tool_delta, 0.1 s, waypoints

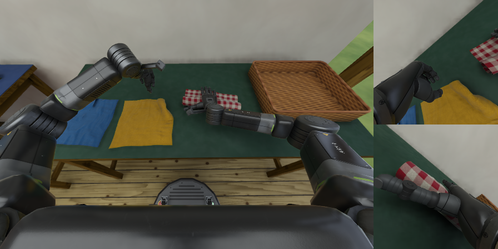R 98 557 468, -1 93 36, 0 -36 93, 96, tips 122 1 31, 27 146 94, 4 153 102, -18 145 97, -40 123 85. L -170 414 462, 0 100 0, -1 0 -100, 25, tips 15 -27 125, 21 -66 125, 4 -66 125, -13 -67 121, -28 -69 109. Base. Head 0 54. Camera 1332, 0 85 52, 100 0 0

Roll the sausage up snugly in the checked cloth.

R500507510500500500500t500500500i500500500m500500501r501500500l500500499 L500499501499500499501t500500500i500500500m500500500r500500500l501500500 B500499500 E501497
